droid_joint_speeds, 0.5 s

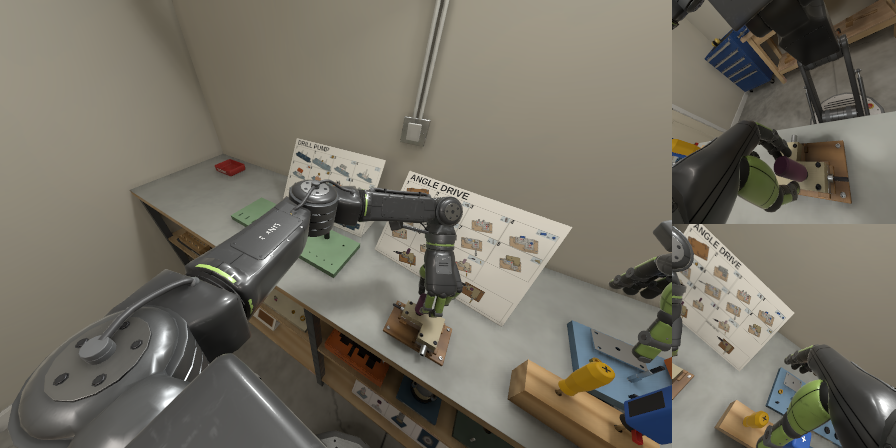R joints 91 52 -65 122 -111 97 -117, 457 -192 314, 0 0 -100, 100 0 0, 96, tips 15 -12 123, 21 106 124, 4 106 125, -13 107 122, -28 104 102. L joints 85 16 -97 63 125 -88 -104, 466 47 108, 0 1 -100, 84 54 1, 34, tips 15 -23 124, 23 -71 126, 6 -72 125, -10 -40 66, -22 -38 59. Torso joints 469. Base. Head 36 40. Camera 94 48 608, 62 45 -64, 58 -81 0

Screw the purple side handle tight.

[0.00, 0.00, 0.00, 0.00, 0.00, 0.00, 0.00, 0.00, 0.000, 0.000, 0.000, 0.000, 0.000, 0.000, 0.000, 0.000, 0.000, 0.000, 0.000, 0.000, 0.000, 0.000, 0.000, 0.22, 0.56, -0.34, 0.97, -0.34, 1.44, 1.95, 0.64, 0.000, 0.000, 0.000, 0.000, 0.000, 0.000, 0.000, 0.000, 0.000, 0.000, 0.000, 0.000, 0.000, 0.000, 0.000, 0.000, 0.000, 0.000, 0.000, 0.00, 0.00]
